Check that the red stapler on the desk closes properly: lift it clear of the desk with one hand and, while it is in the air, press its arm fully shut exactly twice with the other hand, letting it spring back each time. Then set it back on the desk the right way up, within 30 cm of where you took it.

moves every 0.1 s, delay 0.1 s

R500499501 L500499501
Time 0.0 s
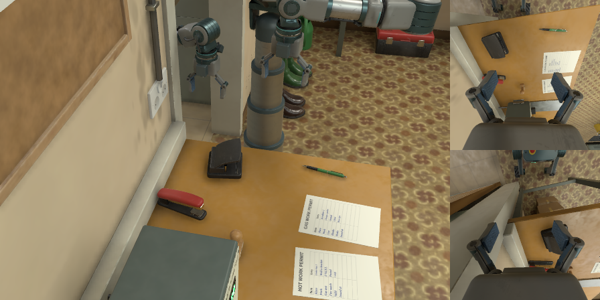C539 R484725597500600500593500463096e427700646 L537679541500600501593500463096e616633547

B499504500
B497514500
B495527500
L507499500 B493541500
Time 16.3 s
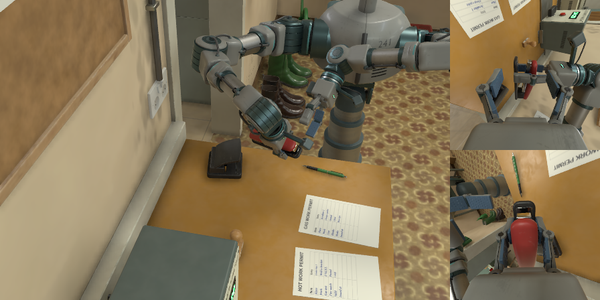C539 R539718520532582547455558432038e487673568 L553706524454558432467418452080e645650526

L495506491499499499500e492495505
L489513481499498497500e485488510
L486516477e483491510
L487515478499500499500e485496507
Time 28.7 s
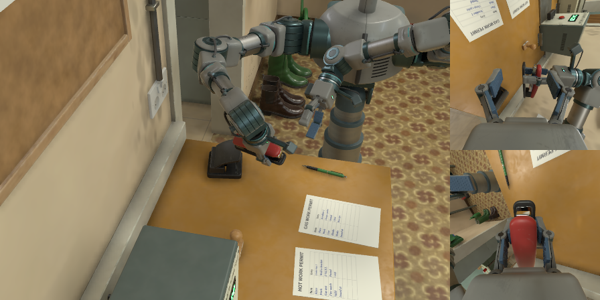C539 R527719514530584544456553428038e487674567 L552706523457558431466419453082e642637536

R456510478489494506500 L508491511
R457512478487493506500e504502495 L506492509
R458516478486493507500e502504496 L505493506
R460519479485492507500e500506499 L504495504
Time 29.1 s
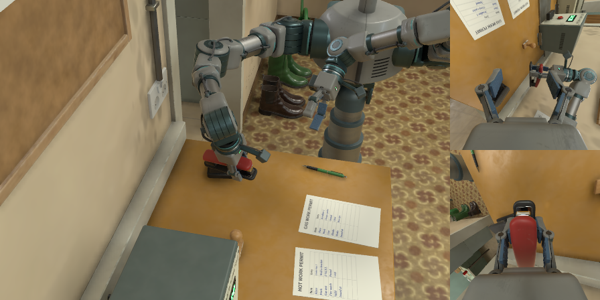C539 R505724502521592532460538416038e489675566 L555702528457558431466419453082e644634538

R463524481485492507500e497511502
R467528483485492507500e494513505
R472535485485492507500e492515508
R477538488486493507500e491518509
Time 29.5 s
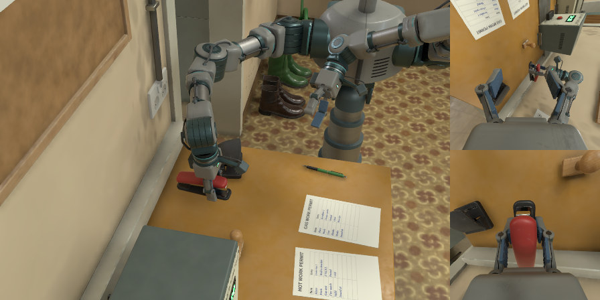C539 R489735493511598514469516406038e487679567 L556702528457558431466419453082e645633538

R485534492490495505500e495517505
R492527496494497503500e499514501
R498521499e502512497
R500515500e504509495
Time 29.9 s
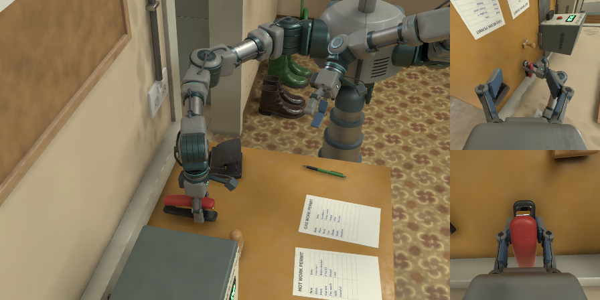C539 R482750489505600500476501403038e484685570 L556701528457558431466419453082e645633538

R501509500
R502504501
R502501502
hold
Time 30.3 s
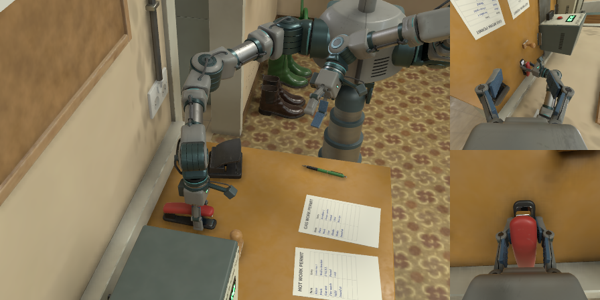C539 R481756489504600499476500403038e484687569 L556702528457558431466419453082e645633538

hold
R501497501
hold
hold
hold
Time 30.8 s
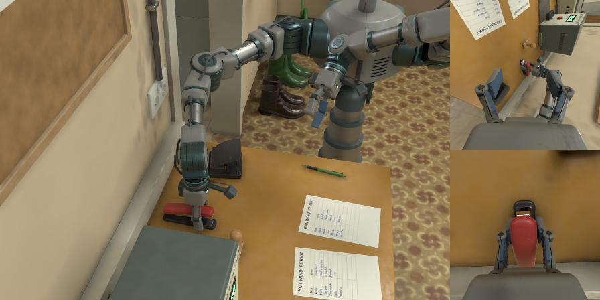C539 R481756489504600499476500403038e484688569 L556702528457558431466419453082e645633538

R502498501499500500526
hold
hold
hold
hold
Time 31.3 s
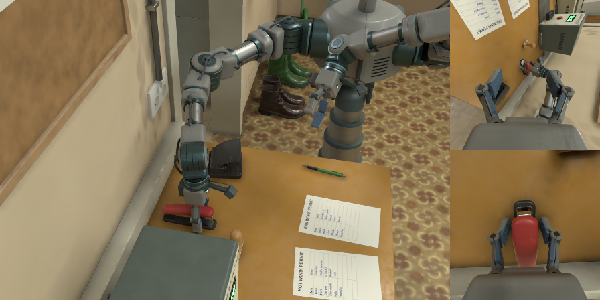C539 R481756489505600498476500403063e484688569 L556701528457558431466419453082e645633538

hold
R501494502
R501484502
R503472501
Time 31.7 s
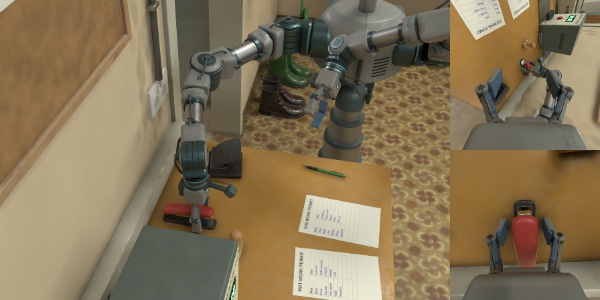C539 R481755489504600499476500403064e484687569 L556702528457558431466419453082e645633538

R506460500
R509453500501500500500
R513451499
R517455497e509480492
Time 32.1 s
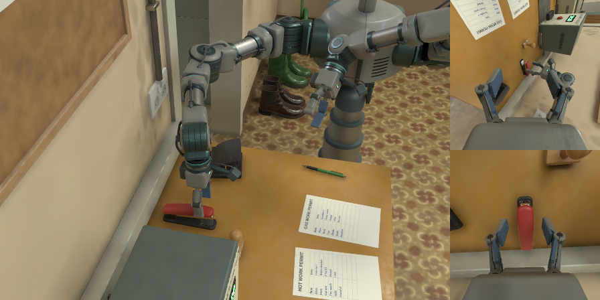C539 R484738488504600499476500403064e484681570 L556701528457558431466419453082e645633538

R518465497e510484492
R515475498e509489492
R508488500
R503495500
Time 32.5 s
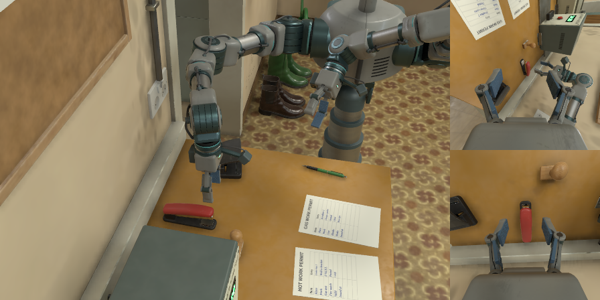C539 R489725487504600499476500403064e486674569 L556702528457558431466419453082e645633538

hold
hold
hold
hold
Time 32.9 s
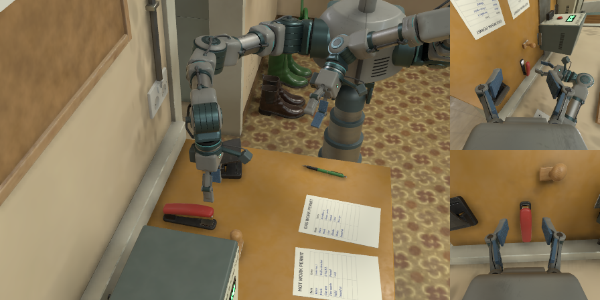C539 R490725487504600499476500403064e487673568 L556702528457558431466419453082e645633538

hold
hold
hold
hold
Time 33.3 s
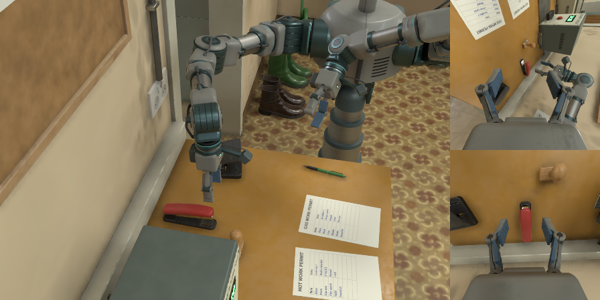C539 R490725487504600499476500403064e487673568 L556702528457558431466419453082e645633538

hold
hold
hold
hold
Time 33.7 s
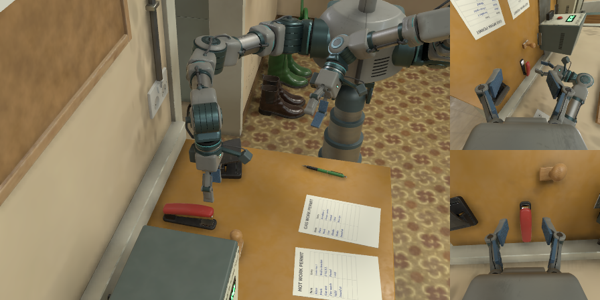C539 R490725487504600499476500403064e487673568 L556702528457558431466419453082e645633538

done
